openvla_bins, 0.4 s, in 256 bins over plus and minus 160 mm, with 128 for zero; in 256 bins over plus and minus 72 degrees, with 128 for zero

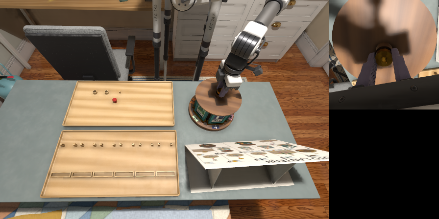R 235 -79 680, -2 51 86, 6 86 -50, 27. Base. Camera 1509, 2 -51 -86

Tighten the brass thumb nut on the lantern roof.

128 128 128 126 171 201 0 128 128 128
